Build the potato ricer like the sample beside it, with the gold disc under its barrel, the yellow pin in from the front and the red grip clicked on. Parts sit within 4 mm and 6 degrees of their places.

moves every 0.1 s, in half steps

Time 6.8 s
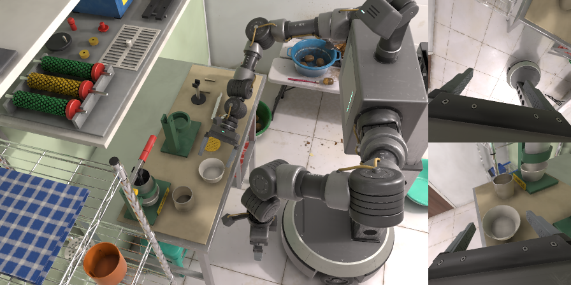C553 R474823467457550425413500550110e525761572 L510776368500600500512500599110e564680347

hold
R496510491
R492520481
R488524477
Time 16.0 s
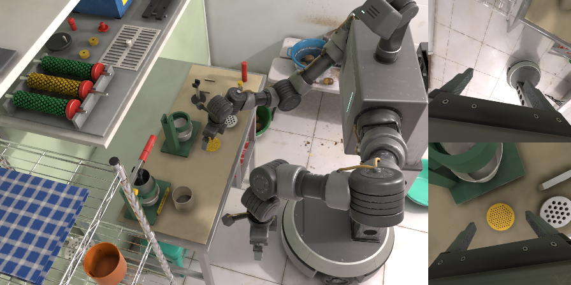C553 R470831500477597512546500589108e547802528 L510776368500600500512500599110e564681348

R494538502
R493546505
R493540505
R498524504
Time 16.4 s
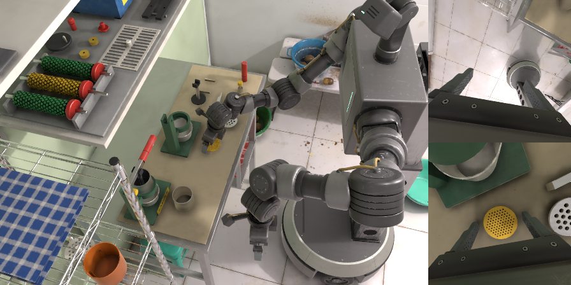C553 R469840501477596513547499588095e547803530 L510776368500600500512500599110e564681347

hold
hold
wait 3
R500500500500500500495
hold
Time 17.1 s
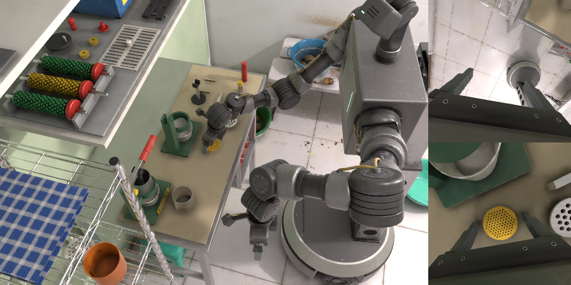C553 R469840501477596513547499588095e547803530 L510776368500600500512500599110e564681348

hold
R500498500500500500495
hold
R500500500500500500495
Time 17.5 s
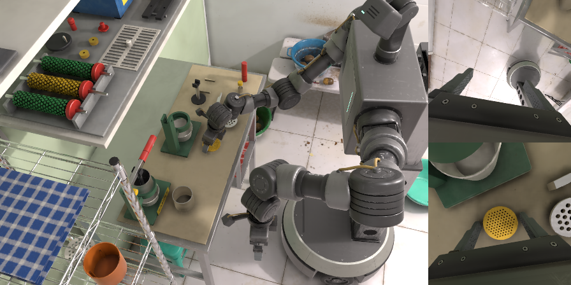C553 R469840501477596513547499588085e547803530 L510776368500600500512500599110e564681348

hold
R500500500500500500495
hold
R500500500500500500495
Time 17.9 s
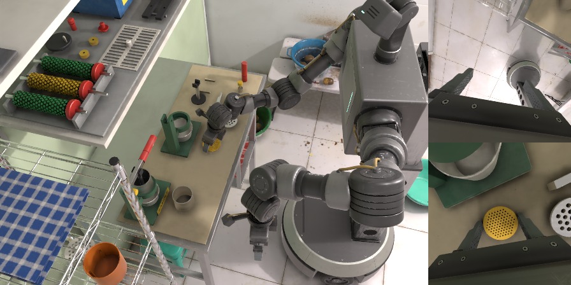C553 R469840501477596513547499588075e547803530 L510776368500600500512500599110e564681348

hold
R500500500500500500495
R500500500500500500504
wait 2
R500476500
R500452500498498504500
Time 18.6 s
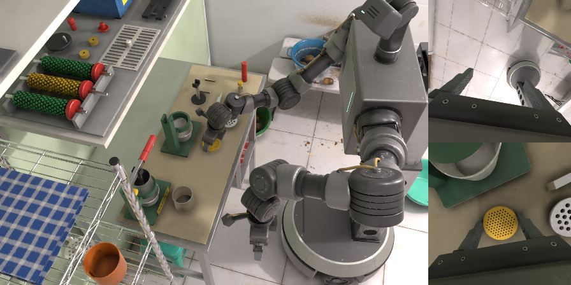C553 R469838501477597513547499588074e547802530 L510776368500600500512500599110e564681348

R505428497496492518500
R511418495493488532500
R507412495493480542500
R499410498494472543500
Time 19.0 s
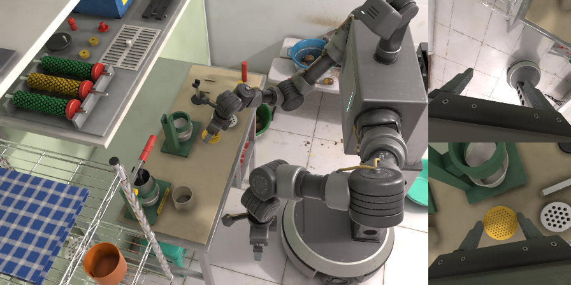C553 R470822499457590506537512592074e551807532 L510776368500600500512500599110e564681348

R479412505499464540500
R457418511506458533500
R429434524515456511500
R410458533520458490500
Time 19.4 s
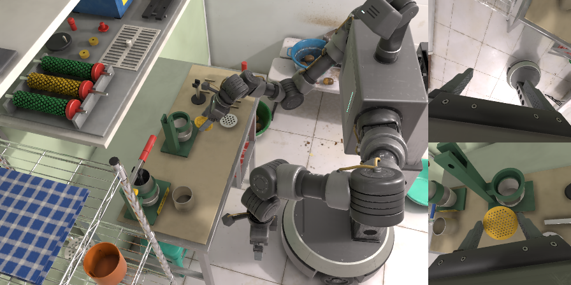C553 R462805502439579494506513599074e550806533 L510776368500600500512500599110e564681348

R404484534522462472500e410394474
R410506533519468462500
R427518528514476461500
R444524525510482466500
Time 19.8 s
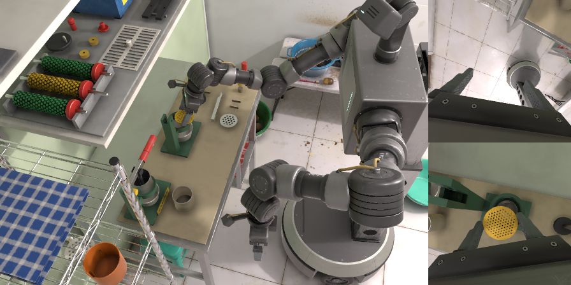C553 R443805509462592492484502599074e531782531 L510776368500600500512500599110e564681347

R464526518508490477500
R479526512507494485500
R491520509504498492500
hold
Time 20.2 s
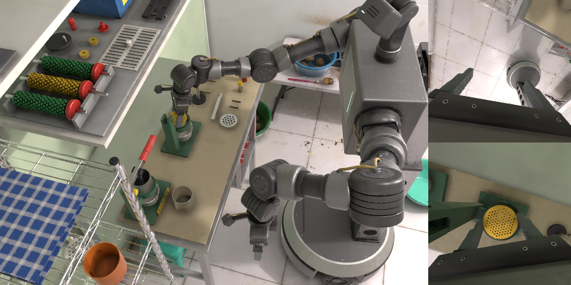C553 R438810511474596494478500597073e524767535 L510776368500600500512500599110e564681347

hold
hold
hold
R503504500
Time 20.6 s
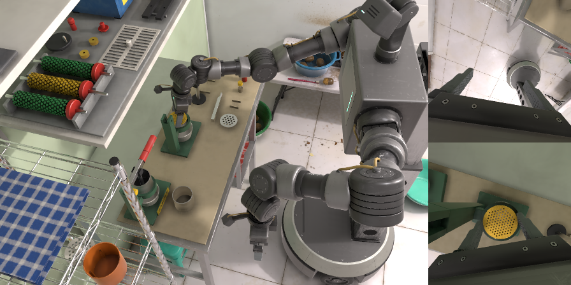C553 R438810512474597495478500598073e524767535 L510776368500600500512500599110e564681347

R504508499
R504510499
R503510500
R501506502
